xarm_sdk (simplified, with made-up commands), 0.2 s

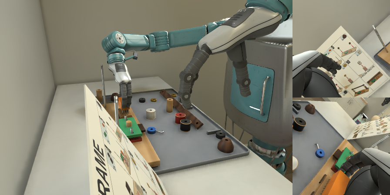R 589 -108 90, 3 1 -100, -2 100 1, 53, tips 15 12 124, 21 80 125, 4 80 125. L 502 306 257, 0 0 -100, -100 0 0, 96, tips 15 12 123, 21 -106 124, 4 -106 125. Base. Camera 709 595 384, -26 -89 -37, -96 28 -1
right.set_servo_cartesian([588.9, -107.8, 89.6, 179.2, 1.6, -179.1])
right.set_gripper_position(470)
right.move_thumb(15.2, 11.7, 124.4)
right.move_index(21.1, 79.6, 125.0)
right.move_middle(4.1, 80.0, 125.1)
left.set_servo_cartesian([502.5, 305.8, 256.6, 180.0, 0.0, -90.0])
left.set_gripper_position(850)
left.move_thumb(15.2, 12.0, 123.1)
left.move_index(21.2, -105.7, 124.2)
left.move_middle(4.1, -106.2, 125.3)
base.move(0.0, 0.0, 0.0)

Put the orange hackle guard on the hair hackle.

right.set_servo_cartesian([588.9, -107.8, 83.6, 179.2, 1.6, -179.1])
right.set_gripper_position(338)
right.move_thumb(16.1, 22.2, 123.5)
right.move_index(21.0, 73.5, 124.4)
right.move_middle(4.1, 75.8, 124.4)
base.move(-0.1, 0.0, 0.0)
